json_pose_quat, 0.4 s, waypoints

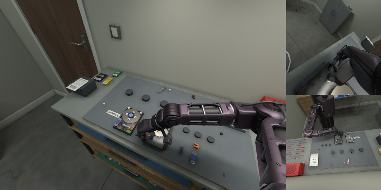R 391 -26 866, -1 -1 -100, 24 97 -1, 3, tips 15 26 91, 16 47 92, 5 37 56, -8 35 50, -18 34 45. Base. Camera 134 -6 1369, 73 -3 -68, -5 -100 0
{"arm": {"position": [0.391, -0.026, 0.866], "rotation": [0.006, -0.123, -0.992, 0.007], "gripper": 0.003, "thumb": [0.015, 0.026, 0.091], "index": [0.016, 0.047, 0.092], "middle": [0.005, 0.037, 0.056], "ring": [-0.008, 0.035, 0.050], "little": [-0.018, 0.034, 0.045]}, "base": [0.000, 0.000, 0.000]}

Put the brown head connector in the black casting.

{"arm": {"position": [0.391, -0.025, 0.878], "gripper": 0.007, "thumb": [0.015, 0.025, 0.091], "index": [0.015, 0.053, 0.092], "middle": [0.005, 0.037, 0.062], "ring": [-0.008, 0.034, 0.054], "little": [-0.018, 0.034, 0.049]}}
